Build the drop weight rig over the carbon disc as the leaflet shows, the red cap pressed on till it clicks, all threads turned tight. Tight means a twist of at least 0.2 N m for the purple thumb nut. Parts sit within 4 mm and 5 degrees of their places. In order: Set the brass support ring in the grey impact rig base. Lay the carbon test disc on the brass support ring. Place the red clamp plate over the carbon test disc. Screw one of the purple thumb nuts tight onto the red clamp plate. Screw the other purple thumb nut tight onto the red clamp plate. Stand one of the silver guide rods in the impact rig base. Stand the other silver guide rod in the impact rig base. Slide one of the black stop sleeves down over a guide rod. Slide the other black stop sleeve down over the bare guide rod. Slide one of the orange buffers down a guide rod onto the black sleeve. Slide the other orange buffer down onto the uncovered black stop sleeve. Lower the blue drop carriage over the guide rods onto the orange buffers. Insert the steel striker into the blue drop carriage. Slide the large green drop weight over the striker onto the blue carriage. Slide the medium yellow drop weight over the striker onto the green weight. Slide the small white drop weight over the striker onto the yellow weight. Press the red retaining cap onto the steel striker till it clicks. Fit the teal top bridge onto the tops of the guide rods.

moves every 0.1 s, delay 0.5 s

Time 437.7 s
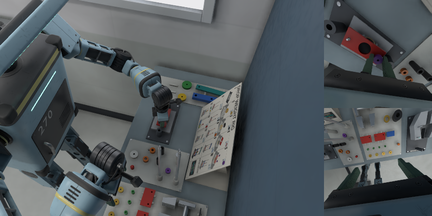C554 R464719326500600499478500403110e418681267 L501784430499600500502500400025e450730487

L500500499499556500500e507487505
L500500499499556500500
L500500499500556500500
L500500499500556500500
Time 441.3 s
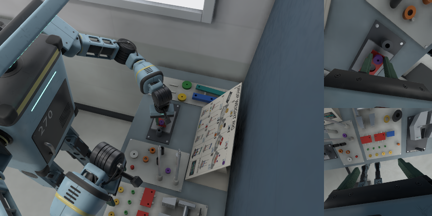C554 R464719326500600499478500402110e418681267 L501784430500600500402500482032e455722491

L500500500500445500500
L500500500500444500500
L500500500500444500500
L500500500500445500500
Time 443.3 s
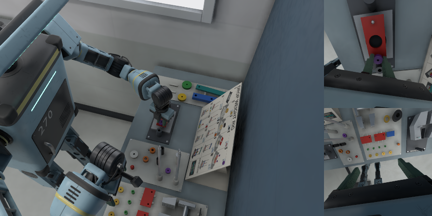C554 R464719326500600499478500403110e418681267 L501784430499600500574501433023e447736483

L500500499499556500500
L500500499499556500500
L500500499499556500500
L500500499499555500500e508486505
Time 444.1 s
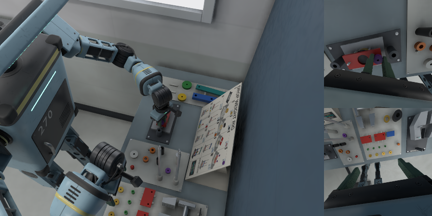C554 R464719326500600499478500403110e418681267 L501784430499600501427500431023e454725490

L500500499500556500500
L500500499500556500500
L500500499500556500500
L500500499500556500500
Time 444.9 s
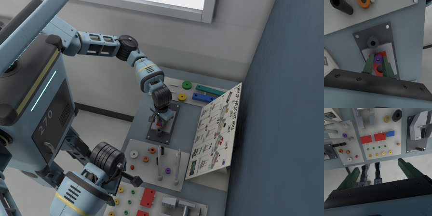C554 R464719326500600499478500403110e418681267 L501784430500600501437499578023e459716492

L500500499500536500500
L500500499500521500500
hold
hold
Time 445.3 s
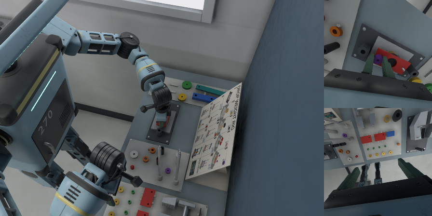C554 R464719326500600499478500403110e418681267 L501784430500600501514500599023e460712493

hold
L500500499500486500510
L500500499500471500509e500501499
L500500499500457500500
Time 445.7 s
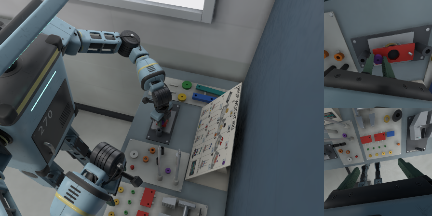C554 R464719326500600499478500403110e418681267 L501784430500600500563500578023e461710493

L501499500500449500500
L500500501500444500500
L500500501500444500500
L500500500500444500500
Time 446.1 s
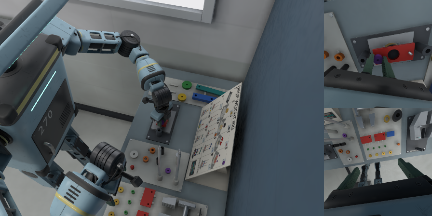C554 R464719326500600499478500403110e418681267 L500784429500600500553500585033e461711493

L500500500500444500500
L500500500500444500500
L500500500500444500500
L500500500500444500500e497507498
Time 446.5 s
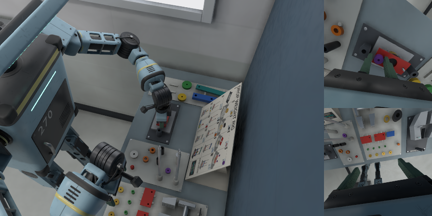C554 R464719326500600499478500403110e418681267 L501784430500600500481500598032e459714493

L500500500500444500500
L500500500500445501500
L500500500500444500500
L500500500500444500500
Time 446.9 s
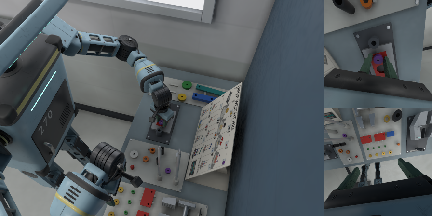C554 R464719326500600500478500403110e418681267 L501784429500600500415500552032e457718492

L500500500500445500500
L500500501500444500500
L500501500500444500500
L500500500500445500500e494510495
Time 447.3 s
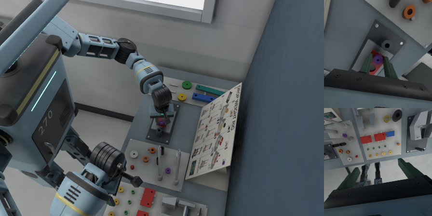C554 R464719326500600500478500402110e418681267 L501784429500600500401500483032e456721491

L500500500500444501500
L500500500500444500500
L500501500500444500500
L500500500500445500500
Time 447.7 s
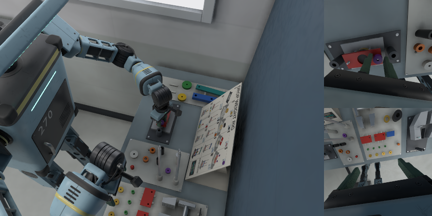C554 R464719326500600500478500403110e418681267 L501784430500600500455500411032e452727489

L500500500500445500500
L500500500500444500500e491512490
L500500500500446500500
L500500501500453500500
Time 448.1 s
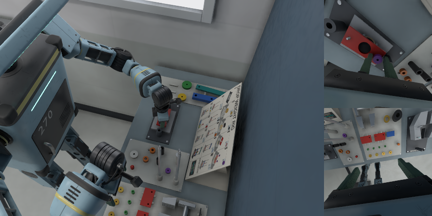C554 R464719326500600499478500403110e418681267 L501784430499600500525500403032e450731487

L499501500500467500481
L500500500501493500500
L500500500501520500500
L500500500500541500500
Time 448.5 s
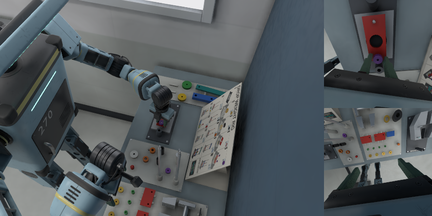C554 R464719326500600500478500403110e418681267 L501784429500600500588500453032e446737482

L500500500500551500500
L500500500500556500500e512484514
L500500499500556500500
L500500499500556500500
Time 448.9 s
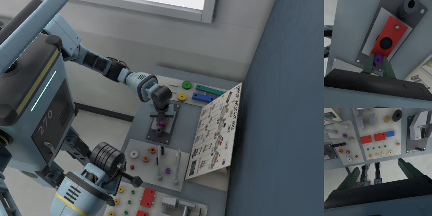C554 R464719326500600500478500403110e418681267 L501784429500600500600500496024e443740479

L500500499500555500500
L500500499500556500500
L500500499500556500500
L500500499500556500500
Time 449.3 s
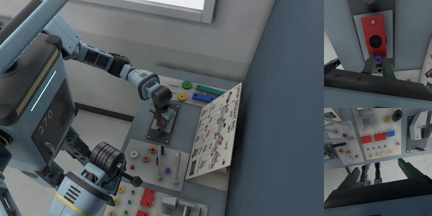C554 R464719326500600499478500403110e418681267 L501784430500600500567500426024e448733485

L500500499500555500500
L500500499500556500500
L500500499500556500500
L500500499500556500500e508486505
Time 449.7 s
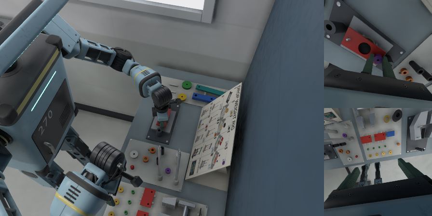C554 R464719326500600499478500402110e418681267 L501784430500600500491500400024e451728488

L500500499500556500500
L500500499500555500500
L500500499500556500500
L500500499500556500500
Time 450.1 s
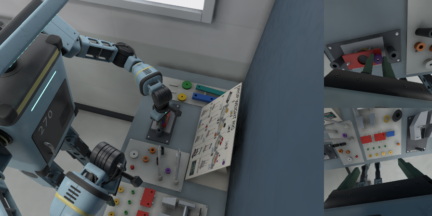C554 R464719326500600499478500403110e418681267 L501784430500600500421500439024e454723490

L500500499499556500500
L500500499500557500500
L500500499500556500500
L500500499500555500500
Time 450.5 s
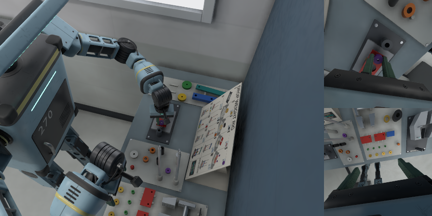C554 R464719326500600499478500403110e418681267 L501784430500600501400500506024e457719492

L500500499500556500500
L500500499500556500500
L500500499499555500500
L500500499499547500500
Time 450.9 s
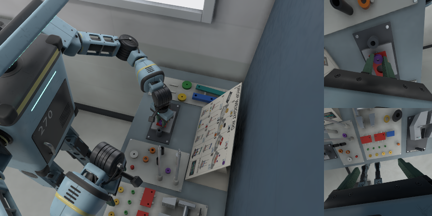C554 R464719326500600499478500403110e418681267 L501784430500600501445499584024e459715492

L500500499500536500500
L500500499500520500500
L500500499500507500500
L500500499e501497500
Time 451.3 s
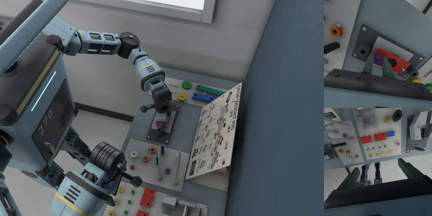C554 R464719326500600499478500403110e418681267 L501784430500600501514499599024e460712493

hold
hold
L500500499499487500510
L500500499499472500509
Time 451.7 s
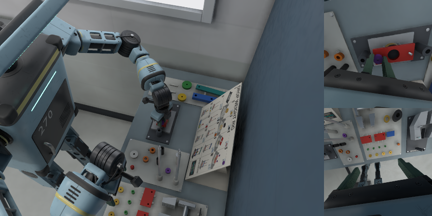C554 R464719326500600499478500403110e418681267 L501784430500600501563500578024e461710493

L500500500500459500500
L501500500501452500500
L501500501500448500500
L500500501500447500500
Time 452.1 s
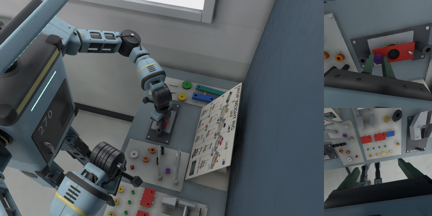C554 R464719326500600499478500403110e418681267 L501784430500600501564500577023e462709493

L500500500500447500500
L500500499500448500500e498506499
L500500500500448500500
L500500500500448500500
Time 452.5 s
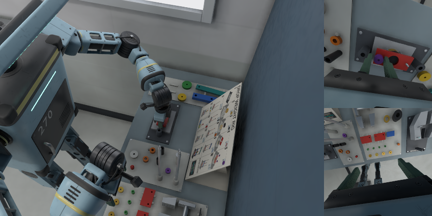C554 R464719326500600500478500403110e418681267 L501784429500600500515500599032e461712493

L500500500500447501500
L500500500500447501500
L500500501500447500500
L499500500500447500500
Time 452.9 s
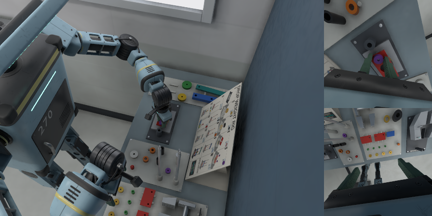C554 R464719326500600499478500402110e418681267 L501784429500600500441500581032e459715492

L500500500500448500500
L500500500500448500500
L500500500500448500500e495507496
L500500500500448501500
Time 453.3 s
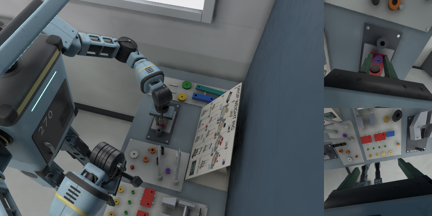C554 R464719326500600499478500402110e418681267 L501784429499600500401499516032e457719492

L501500500500447500500
L499502500500447501500
L500500500500447500500
L500499500500448500500
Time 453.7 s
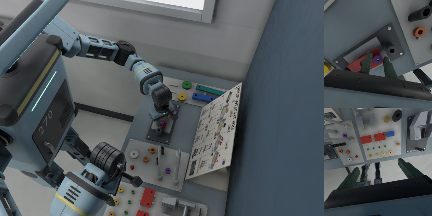C554 R464719326500600500478500403110e418681267 L501784429500600500424500435032e454724490

L500500500500448500500
L500500500500447500500e494511493
L500500500501447500500
L500500500500449500500
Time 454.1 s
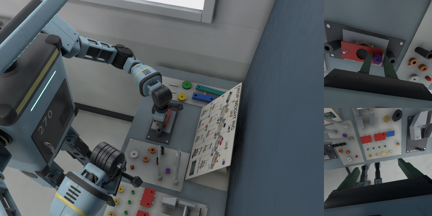C554 R464720326500600500478500403110e418681267 L501784429499600500492500400032e451729488

L500500500500456500500
L499501501500469500481
L500500500500495500500
L500500500500521500500
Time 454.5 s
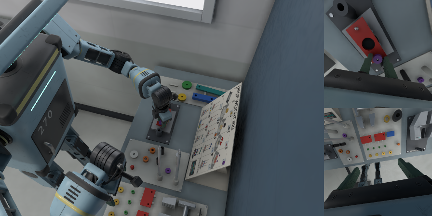C554 R464719326500600500478500402110e418681267 L501784429500600500557500418032e448733485

L500500500500540500500
L500500500500551500500
L500500499500555500500e511484511
L500500499500556500500
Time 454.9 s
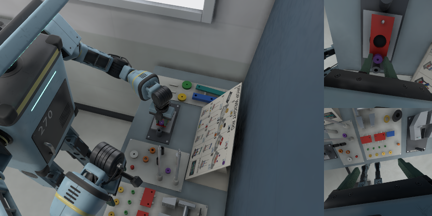C554 R464719326500600499478500402110e418681267 L501784430500600500594500467026e445738482

L500500499500556500500
L500500499500556500500
L500500499500555500500
L500500499500556500500
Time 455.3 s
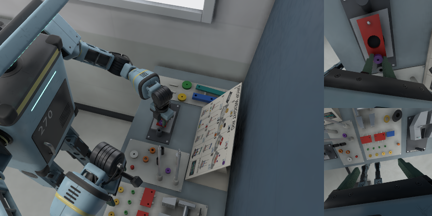C554 R464719326500600499478500403110e418681267 L501784430500600500567500426025e447734485

L500500499500555500500
L500500499500556500500
L500500499500556500500
L500500499499556500500
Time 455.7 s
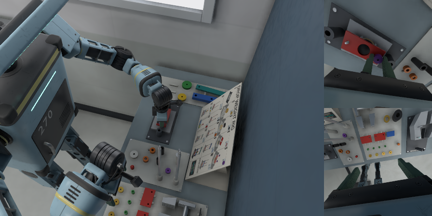C554 R464719326500600499478500403110e418681267 L501784430499600500491500400025e451728488

L500500499499556500500e507487504
L500500499500553500500
L500500499500543500500
L500500499500532500500
